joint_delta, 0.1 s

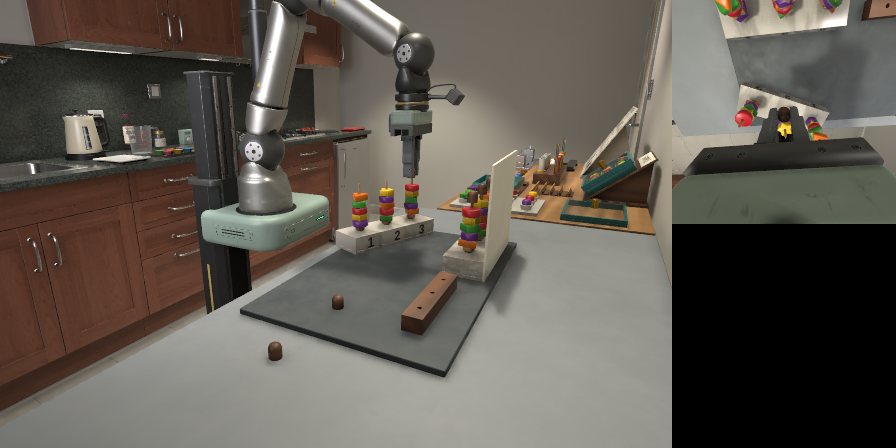R joints -14 12 -25 112 6 57 -11, 470 -57 171, 0 0 -100, -3 -100 0, 17. Torso joints 502. Base. Camera 761 -892 314, -47 84 -28, 87 49 -2

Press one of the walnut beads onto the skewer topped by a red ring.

R451464522511480522580483
